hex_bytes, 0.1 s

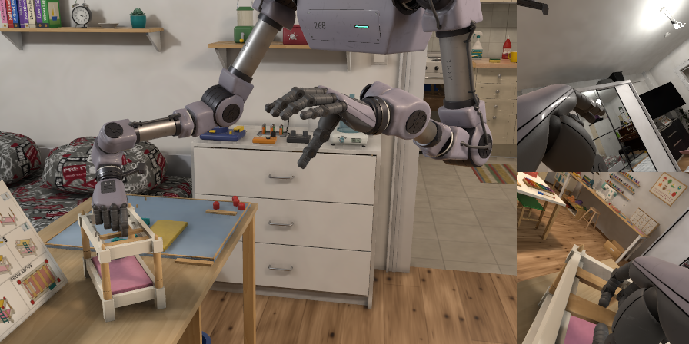R -324 525 1243, 7 99 -16, 23 -17 -96, 10, tips 15 29 108, 22 63 110, 5 44 64, -12 42 57, -28 39 52. L 50 202 884, -77 54 -33, 41 83 39, 96, tips 15 12 123, 26 -105 124, 5 -106 125, -16 -106 122, -40 -102 103. Base. Camera 679, 0 28 96, 100 0 0

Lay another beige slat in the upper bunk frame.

800800800800800800D69800800800807814800800800800800800800800800800800800800800800800000800800800800800800800800800800800800800800800800800800
